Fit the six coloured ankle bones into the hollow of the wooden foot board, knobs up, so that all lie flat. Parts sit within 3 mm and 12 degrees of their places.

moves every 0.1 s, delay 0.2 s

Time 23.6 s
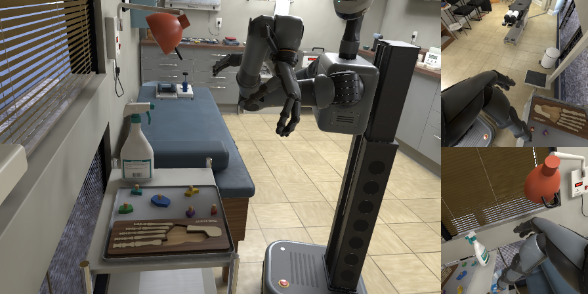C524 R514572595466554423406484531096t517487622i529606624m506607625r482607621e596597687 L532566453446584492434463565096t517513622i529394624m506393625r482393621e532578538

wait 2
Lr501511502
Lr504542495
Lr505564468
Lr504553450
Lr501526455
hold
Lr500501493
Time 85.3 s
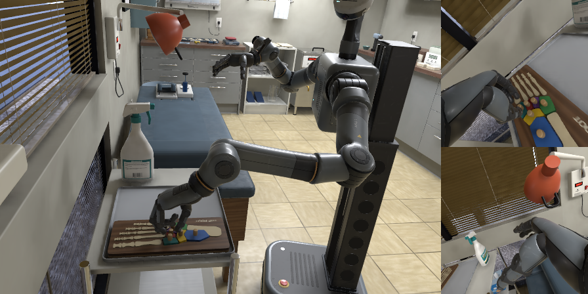C524 R514572595466554423406484531096t517487622i529606624m506607625r482607621e596597687 L478634425496600498600504508022t516472624i525434624m506434624r487460566e591596450

L520465506
L524465507
L525469507
L520476506
L513485504
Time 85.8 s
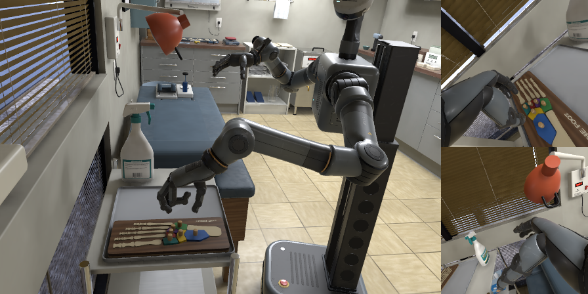C524 R514572595466554423406484531096t517487622i529606624m506607625r482607621e596597687 L485620427495600498600505508046t516484624i526422625m506421624r487460567e598593447

L507492502
hold
hold
hold
hold
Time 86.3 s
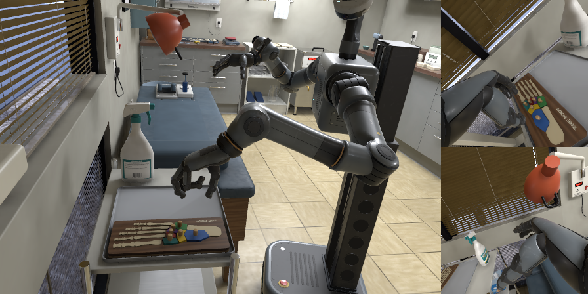C524 R514572595466554423406484531096t517487622i529606624m506607625r482607621e596597687 L492611430496600498600505508047t516485624i526422625m506421624r487460567e603592446

hold
hold
hold
hold
hold
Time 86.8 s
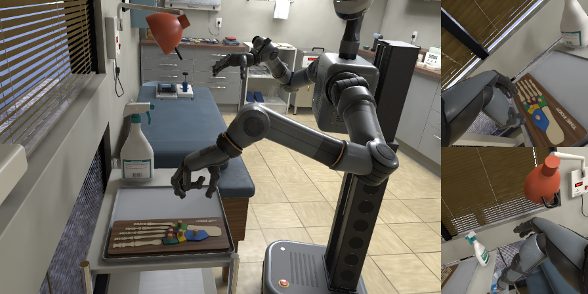C524 R514572595466554423406484531096t517487622i529606624m506607625r482607621e596597687 L492611430496600498600504508047t516485624i526422625m506421624r487460567e603592446

hold
hold
hold
hold
hold
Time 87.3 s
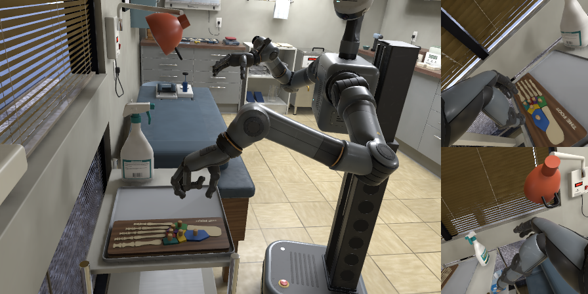C524 R514572595466554423406484531096t517487622i529606624m506607625r482607621e596597687 L492611430496600498600504508047t516485624i526422625m506421624r487460567e603592446

done
